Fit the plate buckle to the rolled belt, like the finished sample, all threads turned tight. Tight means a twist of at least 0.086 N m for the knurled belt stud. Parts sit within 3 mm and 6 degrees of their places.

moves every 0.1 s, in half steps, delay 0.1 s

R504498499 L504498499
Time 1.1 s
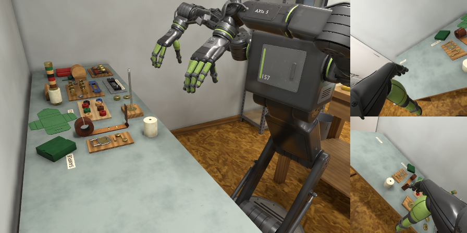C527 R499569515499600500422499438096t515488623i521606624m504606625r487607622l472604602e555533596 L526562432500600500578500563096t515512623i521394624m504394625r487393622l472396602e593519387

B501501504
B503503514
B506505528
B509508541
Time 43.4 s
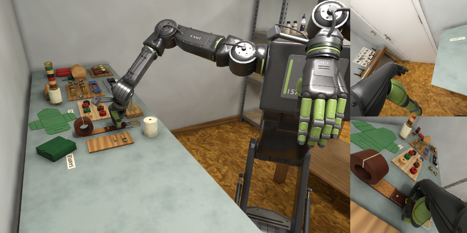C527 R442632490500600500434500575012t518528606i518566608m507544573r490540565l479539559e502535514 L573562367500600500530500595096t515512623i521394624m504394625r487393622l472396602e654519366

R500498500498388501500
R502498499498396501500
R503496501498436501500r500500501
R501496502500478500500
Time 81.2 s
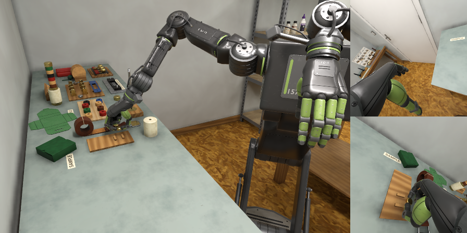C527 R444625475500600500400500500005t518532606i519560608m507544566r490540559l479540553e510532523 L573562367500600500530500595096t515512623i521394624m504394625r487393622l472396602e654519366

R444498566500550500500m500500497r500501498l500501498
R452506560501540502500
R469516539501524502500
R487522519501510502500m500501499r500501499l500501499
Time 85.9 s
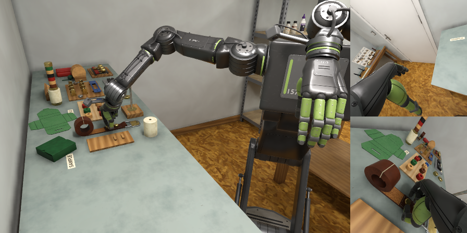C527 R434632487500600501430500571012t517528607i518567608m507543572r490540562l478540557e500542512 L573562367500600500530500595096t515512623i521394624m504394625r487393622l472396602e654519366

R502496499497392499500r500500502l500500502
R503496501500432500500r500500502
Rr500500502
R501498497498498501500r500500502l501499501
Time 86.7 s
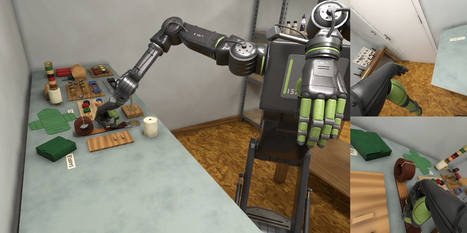C527 R434632486500600500404500526007t517531607i518562609m507543574r490540566l479539560e505537519 L573562367500600500530500595096t515512623i521394624m504394625r487393622l472396602e654519366

R500504500t500500499i500499499
R500504500500506500500t501504497i501494496m500500499r500500499l500500499
R502504499500540500500t502513494i503487492m500500497r500500497l500500497e486522488
R502502499501578502500t503520490i504481488l501500497
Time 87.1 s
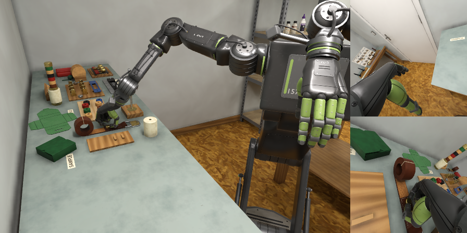C527 R434633486500600500407500538005t517532606i518560607m507543573r490540565l479539559e504539518 L574562367500600500530500595096t515512623i521394624m504394625r487393622l472396602e654519366

R502502499501594502500t503520489m500500497r500500497
R501502497502596499500t503519490m500500497r500500497l501501497
R503502497502598499500t503518490i503482488m500500497
R503502497501598502500t503516491i503483489m500500497r500500497l500500498
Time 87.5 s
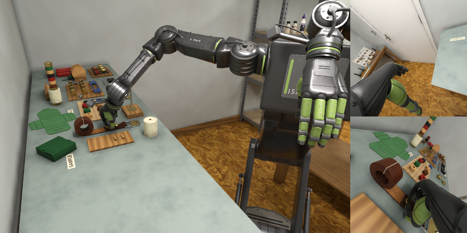C527 R434633486500600500455500589005t516532606i519561608m507543569r490540561l479540555e496546507 L574562367500600500530500595096t515512623i521394624m504394625r487393622l472396602e654519366

R503502497501596502500t503515492i503484490m500500497r500501497l500500498
R503502497500596500500t503514492m500500497l500500498
R505502496500598500500i503485491m500500497r500501498l500501498
R504502494502590499500t503513493m500501498r500501498
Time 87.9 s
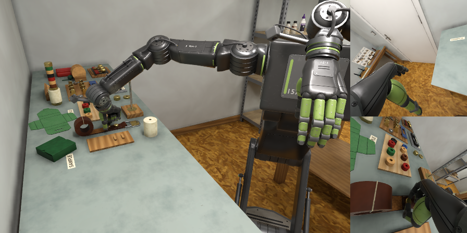C527 R434633486499600500525500597005t517532606i518561608m507543565r490541558l479540553e490554494 L573562367500600500530500595096t515512623i521394624m504394625r487393622l472396602e654519366

R504502494500556500500m500501498l500501499
R505502496500520500500m500501499r499501499l500501499
Ri503485492m500501499r499501499
R505502496r500502499l500501499
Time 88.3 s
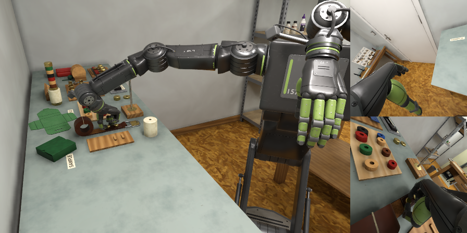C527 R435633486500600500549500587005t518532606i519561608m507545563r490542556l478541551e489557488 L573562367500600500530500595096t515512623i521394624m504394625r487393622l472396602e654519366

Rt501510496i502489494r500501500
R505500496t500503498i500496498r500499500
R505498496t500499500i500501500m500499500l500499501
R504496499500496500500t500496501i500503500
R504496501500482500500t500495500i500504500
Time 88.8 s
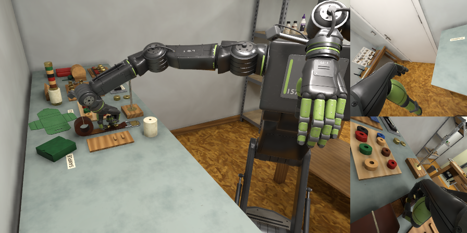C527 R435633485500600500548500588006t518532606i518562608m507545563r490542556l478541551e489556488 L573562367500600500530500595096t515512623i521394624m504394625r487393622l472396602e654519366

R503496503500446500500t500497500
R502494506497410499500
R502494506497390499500i500501500m500500502r500500501l501500501e528464579
R501496504500386500500i499501500m500499506r500499502l501499504
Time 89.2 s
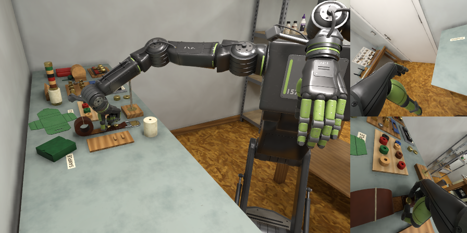C527 R434632486500600500501500600012t518528606i518565608m507544563r490541556l478541552e493550501 L573562367500600500530500595096t515512623i521394624m504394625r487393622l472396602e654519366

R503498501500384500500m500500507r500499506l501499503
R500498500499384498500m500500506r500499504
R499498498497384499500m500500505r500500503l501498503e545462561
R502498499497390499500m500500504r500500502
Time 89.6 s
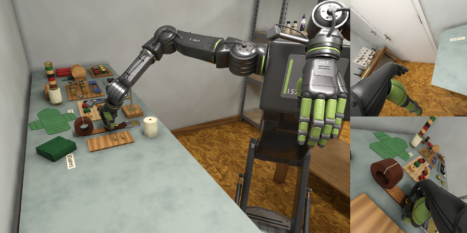C527 R434632486500600500417500556012t518528606i517566608m507544571r490540561l479539556e502541515 L573562367500600500530500595096t515512623i521394624m504394625r487393622l472396602e654519366

R503496501498428501500r500500502
R501496502499474503500r500500502l500500502
Rr500500502
Rr500500502l500501501
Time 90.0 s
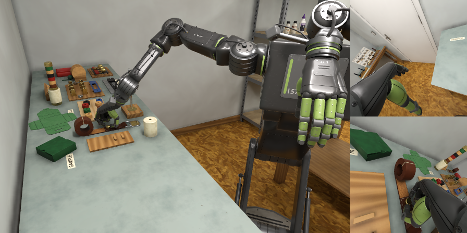C527 R434632486500600500403500525012t518528606i517566608m507544574r490540564l479538558e506538519 L574562367500600500530500595096t515512623i521394624m504394625r487393622l472396602e654519366

Rr500500502l500501501
hold
Rt500505500i501495500
R503500503
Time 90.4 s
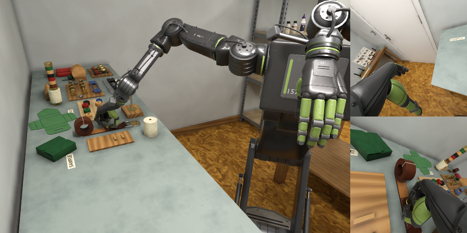C527 R434632486499600500403500526010t518529606i517565608m507544574r490540566l478539560e506538519 L573562367500600500530500595096t515512623i521394624m504394625r487393622l472396602e654519366

R503502503i501495500
R503502503t500499500i500499499
R503502501500518500500t500507496i501492495m500500499r500500498l501500498
R503502501500556500500t502515492i503485491m500500497r500500497
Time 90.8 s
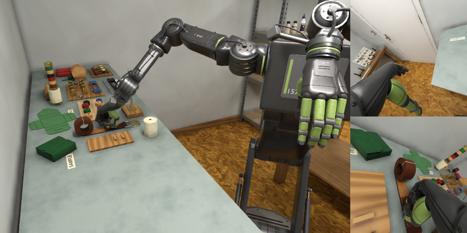C527 R434633486500600500407500537006t517532605i518561607m507544573r490540565l479539559e505539519 L574562367500600500530500595096t515512623i521394624m504394625r487393622l472396602e654519366

R504500501500586500500t501514493i502487493r500500497l501500497
R504500499500596500500t502516493i502485493m500500497r500500497
R504500499502598499500t503516492i501484492m500500497r500500497l500500498
R503500497502598499500t503517491i501484491m500500497r500500497l500500498
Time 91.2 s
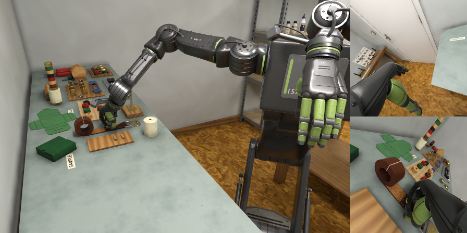C527 R435633486500600500446500584004t515533606i523560608m507544569r490540562l479539556e498545509 L574562367500600500530500595096t515512623i521394624m504394625r487393622l472396602e654519366

R503500497500598500500t505517491i498484490m500500497r500500497l500501498
R506502498501598502500t506518490m500500497l501501498
R505502496501598502500t506517491m500500497r500501498l501501498
R505502496500596500500t506516491i501484490m500500497r500501498l500501498
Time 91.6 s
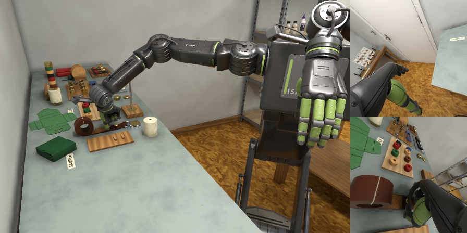C527 R434633486499600500525500597005t516533606i520561608m507544565r490540559l479540553e491553495 L573562367500600500530500595096t515512623i521394624m504394625r487393622l472396602e654519366

R504502494500578500500t505515492i501485491m500501498
R505502496500542500500m500501498r499501498l500501499
Rt505513493l500501499
Rr500501499
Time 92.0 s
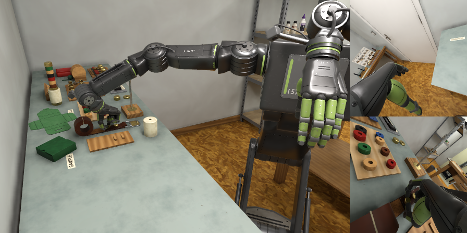C527 R435633485500600500550500587003t516533606i529559608m507545563r490541557l478542551e489557487 L574562367500600500530500595096t515512623i521394624m504394625r487393622l472396602e654519366

Rr500502499
R500500500t503507497i492492495r500501500
Rt500500499i496498499r500499500
R501498502498496501500t500497501i502501500
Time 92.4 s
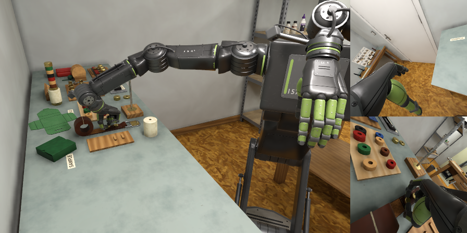C527 R435633485500600501550500587004t516533606i525561608m507545563r490542556l478542551e489557487 L573562367500600500530500595096t515512623i521394624m504394625r487393622l472396602e654519366

R501496504498492501500t499495501i505502500
R499494504500472500500t500495500i504503500
R499494504499436498500i501504500m500499502r500500502l500499501
R502494506499408498500t501499500i495504500m500499506r500501504l500500503
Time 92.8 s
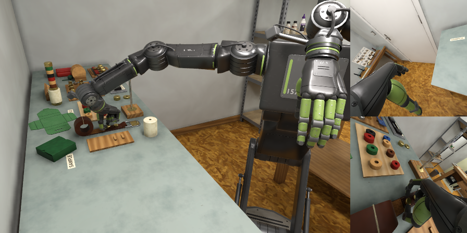C527 R434633486500600500517500598011t516528606i529564608m507544564r490541557l478541552e490554493 L573562367500600500530500595096t515512623i521394624m504394625r487393622l472396602e654519366

R502494506500392500500i491503500r500499505l500499504e530466581
R501496504498386501500i492501500m500500506r500499503
R501498502497386499500t501500500m500500506r500498504l501498504
R501498502499384498500i497500500
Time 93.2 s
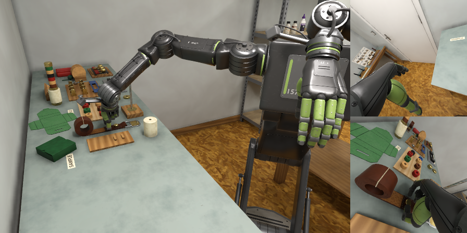C527 R433632487500600500437500577012t517528606i520566608m507544572r490540563l479540557e498546510 L574562367500600500530500595096t515512623i521394624m504394625r487393622l472396602e654519366

R499498498499384498500r500500502l501499503e547464563
R502498499498396501500i498500500r500500502l500500502
R502496499498438501500
R501496502498478501500r500501501
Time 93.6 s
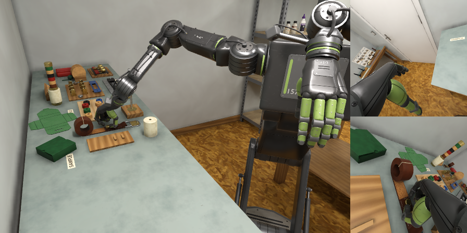C527 R433632486500600500404500527012t517528606i518566608m507544574r490539565l479539559e506539520 L574562367500600500530500595096t515512623i521394624m504394625r487393622l472396602e654519366

R500498500m500500501r500501501
hold
hold
Rt500501500i500499500
R504498501t500505500i500495500
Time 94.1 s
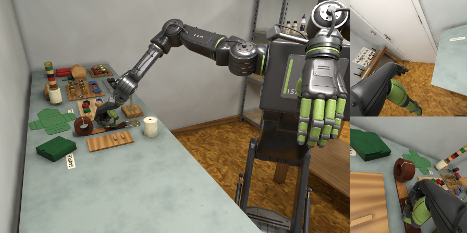C527 R433632487500600500404500527012t517528606i518566608m507544574r490540566l479539559e506539520 L573562367500600500530500595096t515512623i521394624m504394625r487393622l472396602e654519366

R504502501
R504502501i501495500
R502502499500508500500t500500499i500498499
R502502499500540500500t501507496i502492495m500500498r500500498l500500498
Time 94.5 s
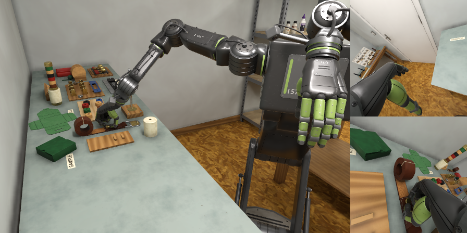C527 R434633487500600500404500528006t517531606i518561608m507544574r490540566l479539559e506539520 L574562367500600500530500595096t515512623i521394624m504394625r487393622l472396602e654519366

R502502499500576500500t502516492i503485490m500500497r500500497
R503500497503594501500i503487492m500500497l501500497
R503500497503596501500t502517492i502484491m500500497r500500497
R503500495500596500500t503517492i500483491m500500497r500500497l501501498
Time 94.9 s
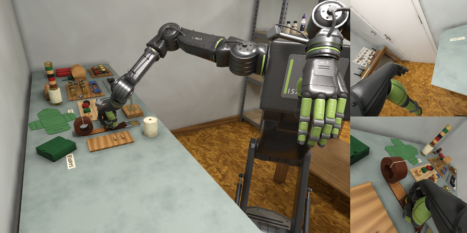C527 R434633487500600500433500574004t517533605i522560607m507544571r491540563l479539557e498545511 L574562367500600500530500595096t515512623i521394624m504394625r487393622l472396602e654519366

R503502495500598500500t503518491i500482490m500500497l500500498
R505502496502598499500i503482489m500500497r500500497l500500498
R504502494502596499500m500500497l500500498
R504502494500596500500t502516492i503484490m500500497r499500497l500501498
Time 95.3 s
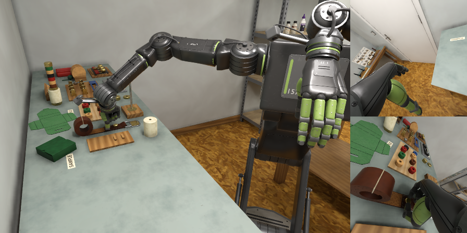C527 R434633486500600500499500600005t517533606i518561608m507544567r491540560l479540554e491552497 L573562367500600500530500595096t515512623i521394624m504394625r487393622l472396602e654519366

R504502494501590502500t502515493i503484491m500500497r499501498l500501498
R506502494500556500500t502514493i503485491
R505502496500522500500m500501498r500501499l500501499
R503502497t502513494r500501499l500501499
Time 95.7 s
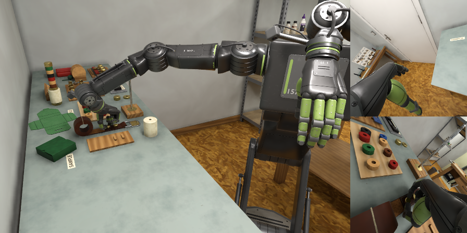C527 R435633485500600500549500587004t517533606i524560608m507544564r490541557l478541552e489557487 L573562367500600500530500595096t515512623i521394624m504394625r487393622l472396602e654519366

hold
Rt502510495i497487492
R501500497t500503499i498496498
R502498499t500499500i500501500
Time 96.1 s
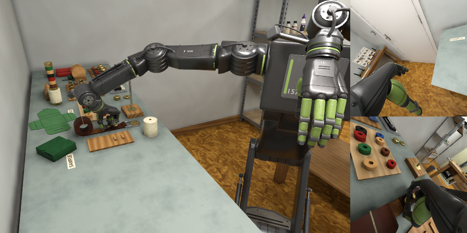C527 R435633485500600501550500587004t517533606i523561608m507545563r490542557l478542551e488557487 L573562367500600500530500595096t515512623i521394624m504394625r487393622l472396602e654519366

R500498500498494501500t500496501i501503500
R499496503498482501500t500495500i502504500
R499494504500450500500
R502494506500416500500i499503500m500499503r500499502l500499501
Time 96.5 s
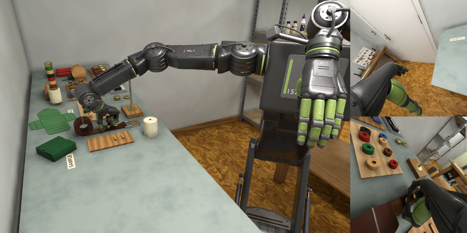C527 R434633485500600500540500592010t517529606i524564608m507545563r490542557l478542551e489555491 L573562367500600500530500595096t515512623i521394624m504394625r487393622l472396602e654519366

R504496507499396498500i496502500m500500506r500499504l501498505e525466578
R504496505499388498500i495501500m500500506l500499503e534468579
R501498502498386501500i496500500m499500506r500500506l501498503
R500498500498384501500i497500500m499499505l501498503
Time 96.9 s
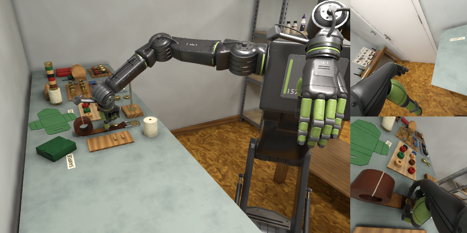C527 R434632486500600500462500593012t517528606i520566608m507544569r490541560l478540555e497547508 L574562367500600500530500595096t515512623i521394624m504394625r487393622l472396602e654519366

R502498499499384498500t500499501m500499504r500500504
R502496499499386498500l500500502e545468557
R500496500498420501500r500500502
R500496500498466501500r500500501l500501501
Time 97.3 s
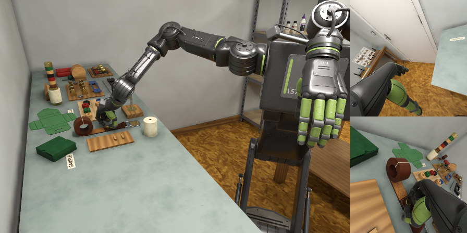C527 R433632486500600500405500530012t517527607i518566608m506543574r490540565l479538558e505540520 L574562367500600500530500595096t515512623i521394624m504394625r487393622l472396602e654519366

hold
Rl500500501
hold
hold
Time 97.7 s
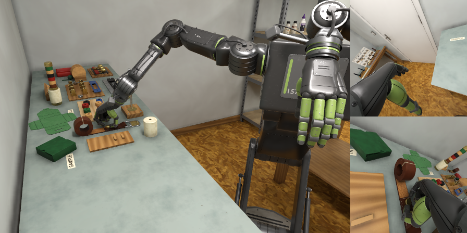C527 R433632486500600500404500526012t517527607i518566608m506543574r490540566l479539559e506540520 L573562367500600500530500595096t515512623i521394624m504394625r487393622l472396602e654519366

R505500503t500505500i500495500
R505502503
R503502501i500495500
R502502499500506500500t500502500i500496500
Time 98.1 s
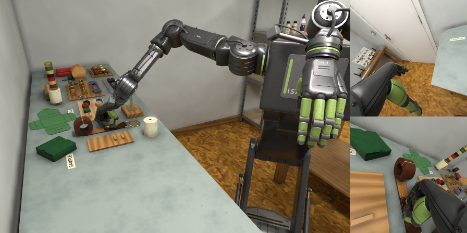C527 R433633486500600500404500527006t517531607i518562608m506543574r490540566l478539559e506540520 L574562367500600500530500595096t515512623i521394624m504394625r487393622l472396602e654519366

R502502499501540502500t501501498i501496498r500500499
R504500499501576502500m500500499r500500498l501501499
R506500498500594500500t501503499i501495498m500500498l501501498
R505500496500598500500r500500498
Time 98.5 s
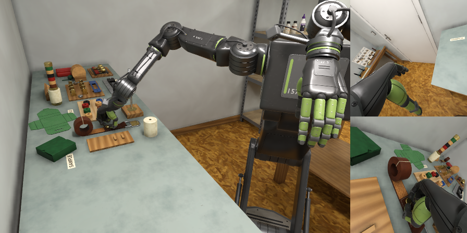C527 R434633486500600499426500567005t518531606i518560608m507543573r490540564l479539558e501544514 L573562367500600500530500595096t515512623i521394624m504394625r487393622l472396602e654519366

R505498496502598499500m500500498l500500499
R505500496502598499500t501504499i501495498l500500499
R504500494503598501500m500500498r500500499
R504500494503598501500l500500499
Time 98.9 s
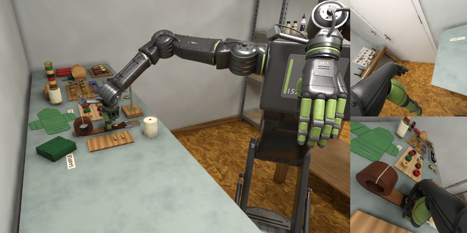C527 R434633486500600500481500598005t518532606i518561608m507543571r490540563l479540557e493551500 L573562367500600500530500595096t515512623i521394624m504394625r487393622l472396602e654519366

R504500494500596500500r500501499
R506500492500590500500m500500499r500501499
R506500494500556500500l500500499
R504500494500520500500r500500499
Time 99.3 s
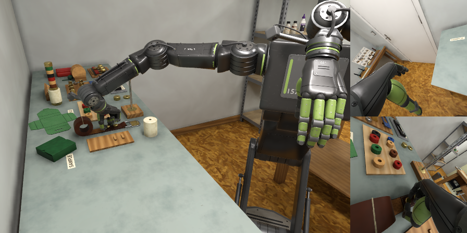C527 R434633485500600500546500589005t518532606i519561608m507543569r490541562l479540556e489557487 L573562367500600500530500595096t515512623i521394624m504394625r487393622l472396602e654519366

Rt500503499
Ri501494497
Rt499502499i500495498
R504498499t500501500i500498500
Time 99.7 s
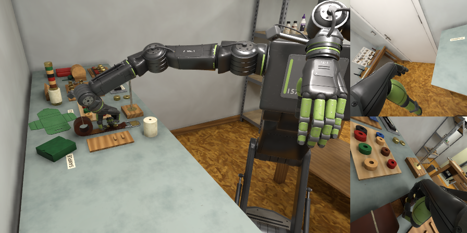C527 R434633485500600500550500587005t518532606i518561608m507543569r490541561l478540555e488557487 L574562367500600500530500595096t515512623i521394624m504394625r487393622l472396602e654519366

R504496499t500499500i500501500
R504494501500494500500t500496501i500503500
R503494503500482500500t500495500i500505499
R504494505500448500500t500497500
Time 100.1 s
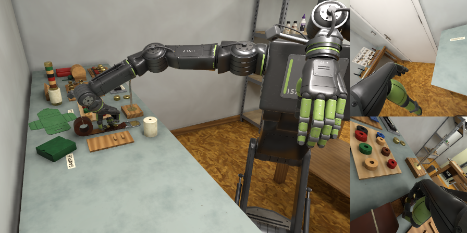C527 R434633485500600500544500590010t518529607i518564608m507543569r490541561l478540555e489556488 L573562367500600500530500595096t515512623i521394624m504394625r487393622l472396602e654519366

R504496505497414499500m500500502r500500502l500500501
R502496506497394499500t499500500i499501500m500500503l500500502e528470579
R501496504500388500500m500500504r500499503
R503498501500384500500r500500502l500500502e539470576
